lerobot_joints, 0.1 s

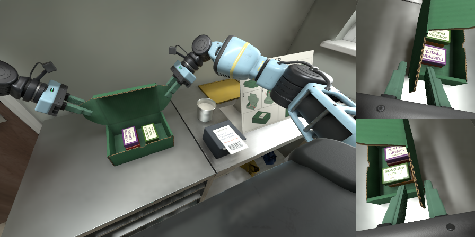R joints 104 39 -80 69 124 -73 -64, 599 -166 1073, 1 71 -71, 100 -1 0, 28. L joints 105 33 -82 66 125 -72 -64, 605 125 1073, -2 -71 -71, -100 2 0, 30. Torso joints 471. Base. Head -22 45. Camera 145 -31 1393, 65 -27 -71, -38 -93 0
{"right_j1.pos": 103.6, "right_j2.pos": 38.8, "right_j3.pos": -80.4, "right_j4.pos": 68.8, "right_j5.pos": 124.2, "right_j6.pos": -73.2, "right_j7.pos": -63.9, "right_grip.pos": 25, "left_j1.pos": 104.8, "left_j2.pos": 33.2, "left_j3.pos": -82.5, "left_j4.pos": 65.6, "left_j5.pos": 124.9, "left_j6.pos": -72.2, "left_j7.pos": -64.2, "left_grip.pos": 27, "t1.pos": 471.2, "forward.pos": 0.0, "left.pos": 0.0, "turn_left.pos": 0.0, "pan.pos": -22.1, "tilt.pos": 45.0}

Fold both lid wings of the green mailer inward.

{"right_j1.pos": 103.6, "right_j2.pos": 38.8, "right_j3.pos": -80.4, "right_j4.pos": 69.0, "right_j5.pos": 124.1, "right_j6.pos": -73.1, "right_j7.pos": -63.8, "right_grip.pos": 2, "left_j1.pos": 104.9, "left_j2.pos": 33.1, "left_j3.pos": -82.5, "left_j4.pos": 65.4, "left_j5.pos": 124.9, "left_j6.pos": -72.4, "left_j7.pos": -64.1, "left_grip.pos": 0, "t1.pos": 471.1, "forward.pos": 0.1, "left.pos": 0.0, "turn_left.pos": 0.0, "pan.pos": -22.1, "tilt.pos": 45.1}
